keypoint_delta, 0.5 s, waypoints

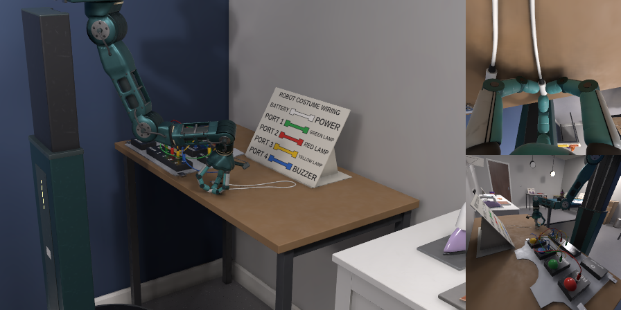R -70 822 1986, -30 95 -7, -27 -16 -95, 14, tips 0 -16 137, 11 6 137, -15 9 136. Base. Camera 825, 0 33 94, 100 0 0

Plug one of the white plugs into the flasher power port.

R500501500496499488504503514t500505498i497498496m505496498 B500500500
